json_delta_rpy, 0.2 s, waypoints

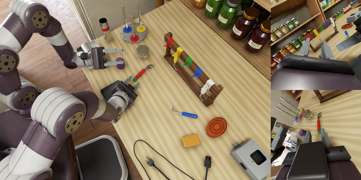R 469 152 102, 58 65 -49, 44 -76 -48, 35. L 461 247 188, 93 -37 1, -28 -72 -64, 40. Camera 398 -246 831, 8 44 -89, 92 -37 -10

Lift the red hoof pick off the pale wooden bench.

{"right": {"position": {"x": 28.2, "y": 41.6, "z": 2.7}, "rotation": {"roll": -9.8, "pitch": -3.4, "yaw": -2.2}}, "left": {"position": {"x": -51.0, "y": 21.5, "z": 10.8}, "rotation": {"roll": 10.5, "pitch": -4.8, "yaw": -10.5}}}
